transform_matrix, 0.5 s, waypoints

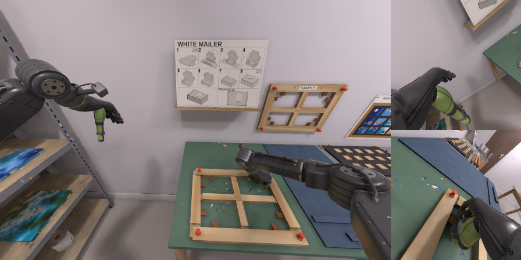R 541 -291 6, 4 -1 -100, 1 -100 1, 9, tips 18 30 107, 18 63 108, 6 45 63, -10 43 56, -22 42 51. L 502 331 337, 1 0 -100, -100 0 -1, 96, tips 15 12 123, 21 -106 124, 4 -106 125, -13 -107 122, -28 -104 102. Base. Camera 113 5 592, 84 4 -54, 5 -100 0
right matrix: 0.999 0.009 0.036 0.541 0.010 -1.000 -0.014 -0.291 0.036 0.014 -0.999 0.006; gripper: 0.009; thumb: 0.018 0.030 0.107; index: 0.018 0.063 0.108; middle: 0.006 0.045 0.063; ring: -0.010 0.043 0.056; little: -0.022 0.042 0.051
left matrix: -0.003 -1.000 0.010 0.502 -1.000 0.003 -0.001 0.331 0.001 -0.010 -1.000 0.337; gripper: 0.096; thumb: 0.015 0.012 0.123; index: 0.021 -0.106 0.124; middle: 0.004 -0.106 0.125; ring: -0.013 -0.107 0.122; little: -0.028 -0.104 0.102
base: 0.000 0.000 0.000

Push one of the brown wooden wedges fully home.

right matrix: 0.999 0.024 0.040 0.547 0.024 -1.000 -0.005 -0.292 0.040 0.006 -0.999 0.006; gripper: 0.000; thumb: 0.018 0.037 0.103; index: 0.020 0.054 0.104; middle: 0.006 0.044 0.064; ring: -0.010 0.044 0.055
left matrix: -0.003 -1.000 0.010 0.502 -1.000 0.003 0.000 0.331 0.000 -0.010 -1.000 0.337
